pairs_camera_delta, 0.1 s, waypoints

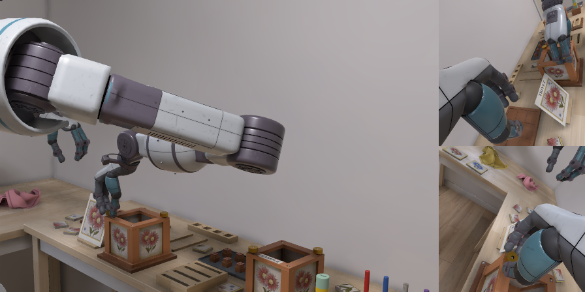R -328 189 1691, -3 98 20, -66 -17 73, 19, tips 21 38 153, 34 77 154, 8 78 155. L -499 33 1894, 15 97 17, -98 14 11, 36, tips 22 -30 153, 34 -87 155, 9 -86 154. Base. Camera 652, 2 -98 -18

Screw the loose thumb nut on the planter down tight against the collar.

R: position x=+1 y=-1 z=+1 rotation rx=+0.0 ry=-23.7 rz=-4.3 grip=+10 thumb thumb_x=+0 thumb_y=-4 thumb_z=+0 index index_x=+0 index_y=+3 index_z=+0 middle middle_x=+0 middle_y=+5 middle_z=-1 | L: position x=-1 y=+0 z=+0 rotation rx=-0.2 ry=-0.3 rz=-0.4 grip=+1 thumb thumb_x=+0 thumb_y=+0 thumb_z=+0 index index_x=+0 index_y=+1 index_z=+0 middle middle_x=+0 middle_y=+0 middle_z=+0 | base forward=+1 left=+1 turn_left=+0.0
